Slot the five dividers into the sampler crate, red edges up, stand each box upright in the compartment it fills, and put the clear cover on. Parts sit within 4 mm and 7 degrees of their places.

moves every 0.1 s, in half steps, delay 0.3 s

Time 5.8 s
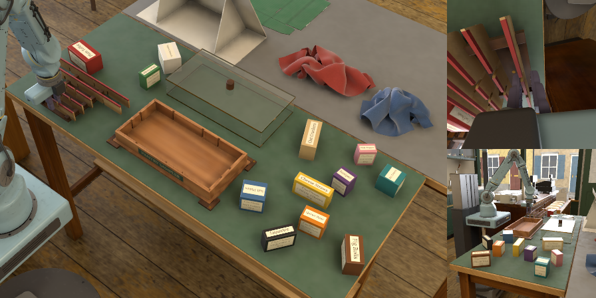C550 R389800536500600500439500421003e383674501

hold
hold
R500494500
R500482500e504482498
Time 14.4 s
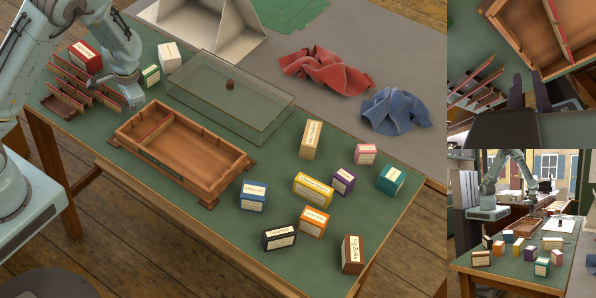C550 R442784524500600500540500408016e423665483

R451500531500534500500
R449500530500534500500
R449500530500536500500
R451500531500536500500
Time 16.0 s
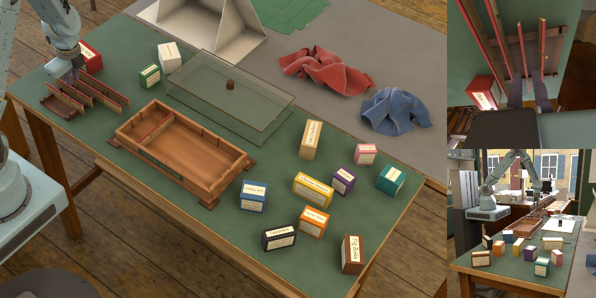C550 R400788549501600500440500420016e391667508

hold
hold
hold
hold
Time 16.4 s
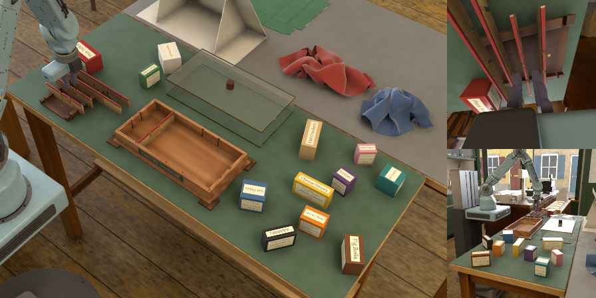C550 R399791550501600500439500421016e391668511

R500510500
R499522499
R497530497499500501500
R497532497
R499528499
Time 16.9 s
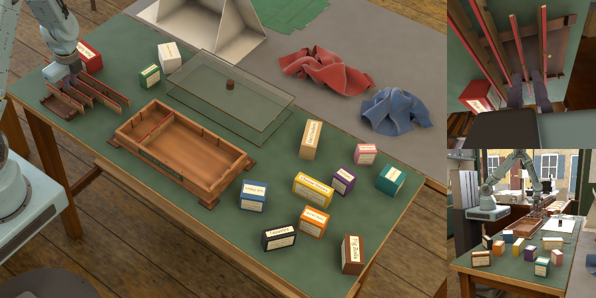C550 R399794550501600500439500421016e391670512

R499520499
R500510497
hold
hold
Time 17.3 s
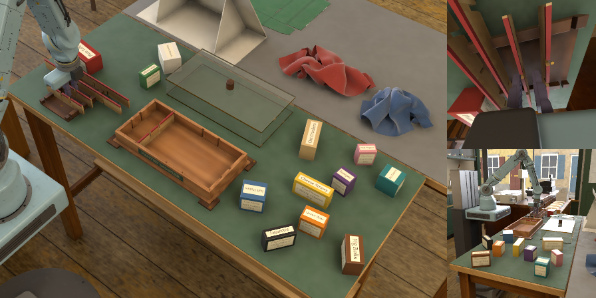C550 R399800549500600499439499421016e392674516

R499500499501500501484
hold
hold
hold
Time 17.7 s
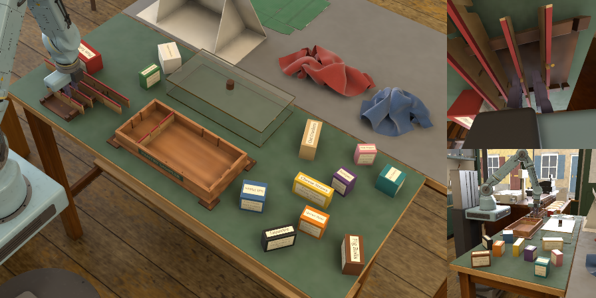C550 R399800549499600500439500421010e392674516

hold
hold
hold
hold
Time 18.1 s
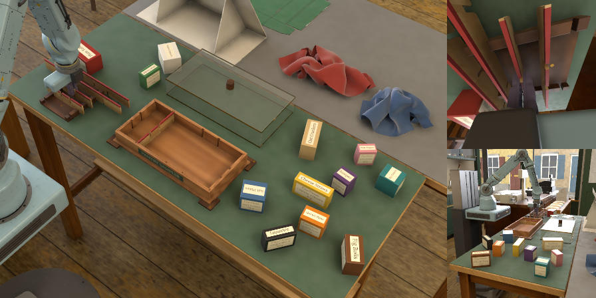C550 R399800549499600500439500421003e393674516

R500484500
R500466500e503478476
R500450497
R503442497
R512444492499492501500
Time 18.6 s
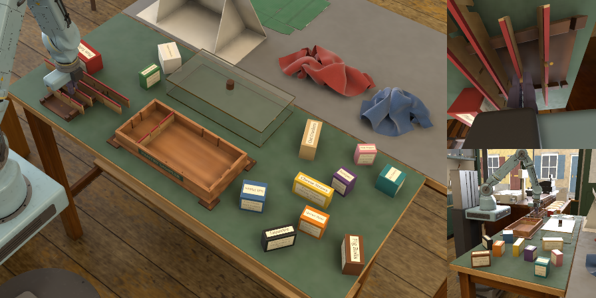C550 R399796549499600500439500421003e393671514

R529448483500484500500
R551466470500474500500
R563482459500466500500
R570494455500464500500
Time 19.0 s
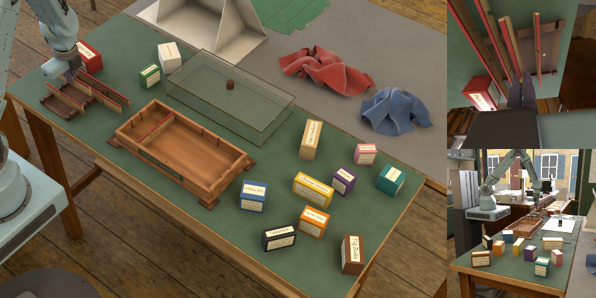C550 R403783546499600500446500416003e394664504

R571500453500464500500
R572500455500462500500
R572500455500462500500
R570500455500462500500e553504459
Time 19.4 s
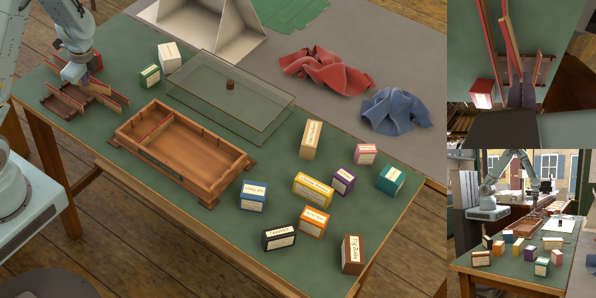C550 R418782536499600500471500404003e404662495

R570502455500462500500e554506457
R572502455500464500500e549506457
R571500456499464499500e546506458
R571500456499462499500
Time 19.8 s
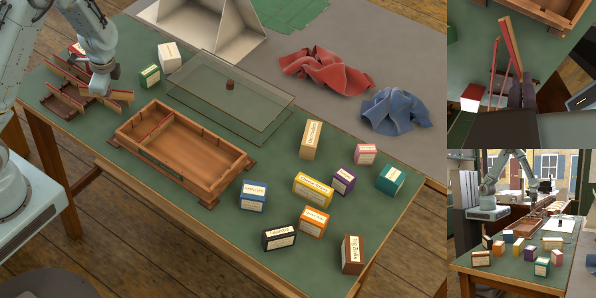C550 R434782526498600500500500400003e416662486

R572500455501462499500
R571500453500462500500
R571500453500462500500
R571500456500462500500
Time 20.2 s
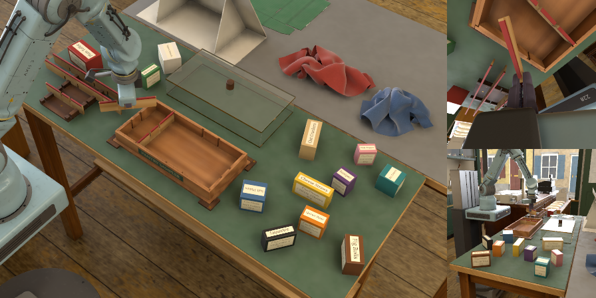C550 R448782518499600500525500403003e426664477

R570500455500464500500
R570500455500464500500
R572500455500462500500
R568502456500464500500
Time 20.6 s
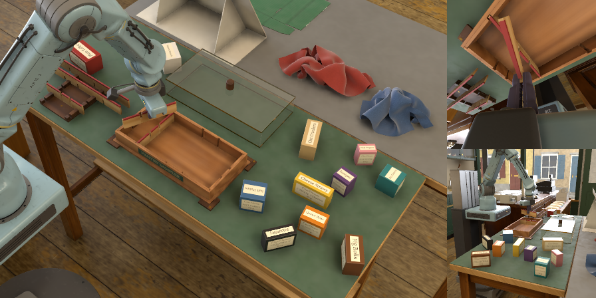C550 R465782507499600499554500416003e434667467

R563508459501466499500e536526454
R551516467501472499500
R541524475500478500500
R522526487
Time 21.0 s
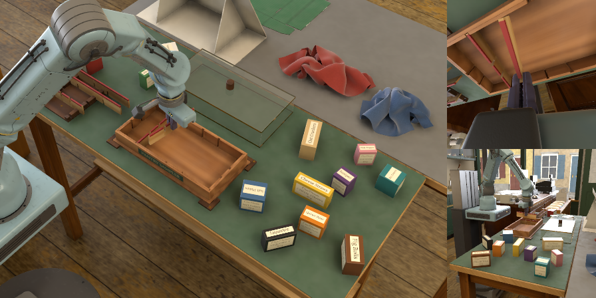C550 R478783498499600499572500431003e442672457

R508524494500496500500
R500514500
hold
hold
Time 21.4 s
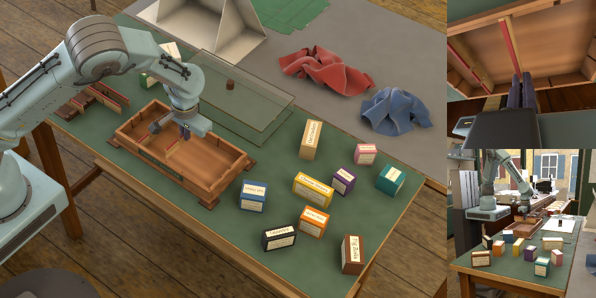C550 R483788495499600499579501439003e447677454

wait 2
R499502499
R500504497
R501508499
R500510500
R500512500
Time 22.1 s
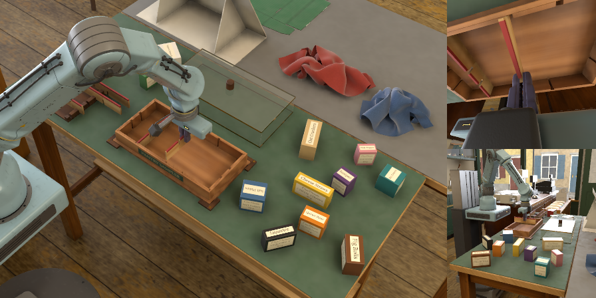C550 R483789495499600499579500439003e447677454

R500514500
R500520500
R500524500
R500526500
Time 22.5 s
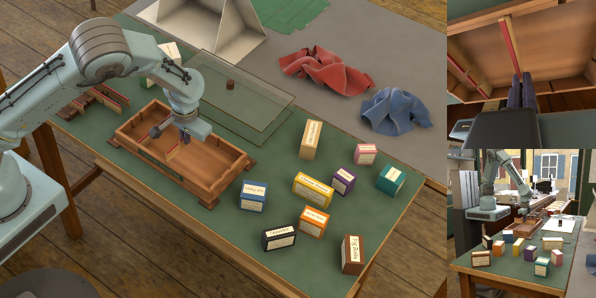C550 R483791495499600499579501439003e449679455

R500526500
R500522500
R500518500
R500510500
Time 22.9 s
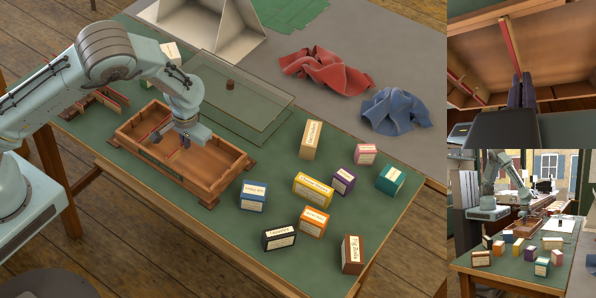C550 R483797495499600499579501439003e451682457

hold
R500502500
hold
hold
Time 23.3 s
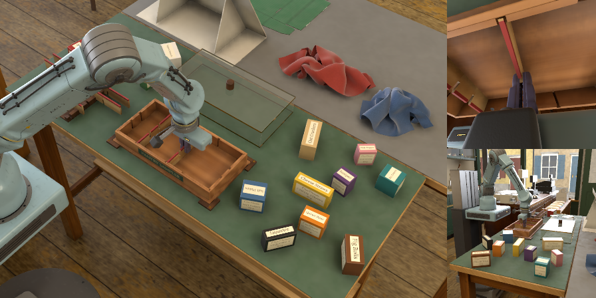C550 R483800495499600499579500439003e452683457

R500502500501500499510
R500502500501500499507
R500502500500500500500
hold
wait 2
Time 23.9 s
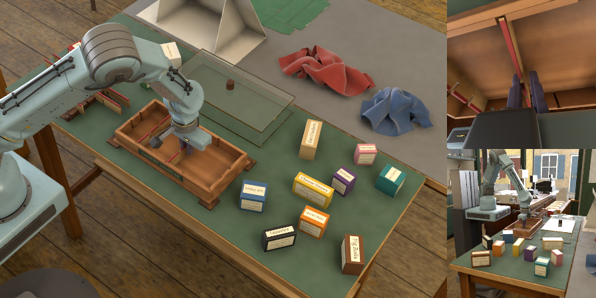C550 R483800495499600500579500439013e452683457

R499484501
R496466502
R492446503500498500500
R488438505500494500500
R468446517500484500500
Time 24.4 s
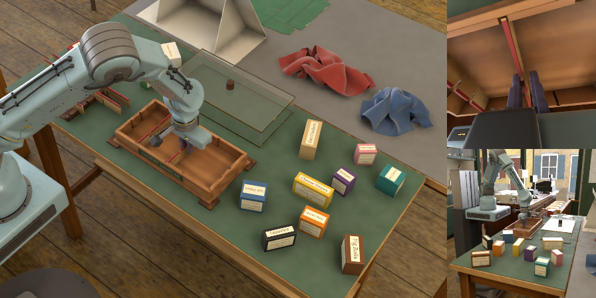C550 R483796495499600500579500439013e450681457

R446464527500474500500
R433482537500466500500e475476510
R427494537500464500503
R427500537500464500500
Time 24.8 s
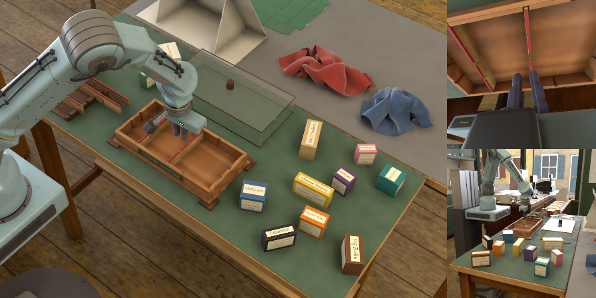C550 R476785498500600500586500448013e443672456

R426500538500464500500
R426500538500462500500
R430500537500464500500
R427500537500464503500
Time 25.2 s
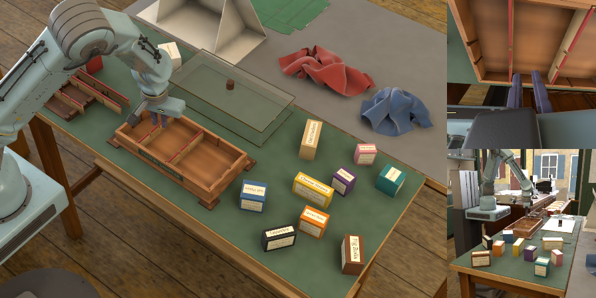C550 R460784507500600500597500474016e438669461

R427500537499464501500
R427500537500464500500
R426500538500464500500e483496531
R427500537500464500500
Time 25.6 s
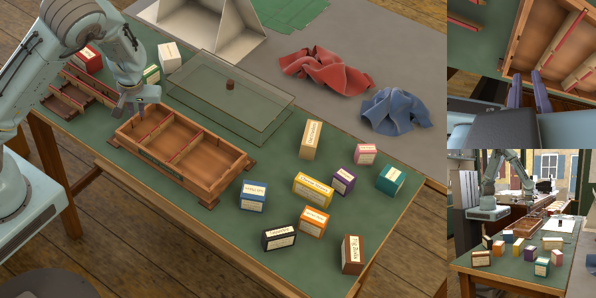C550 R442784515500600499600500505016e433667468

R430500537501464501500
R426500538501464501500
R426500538500464500500
R426500538500464500500
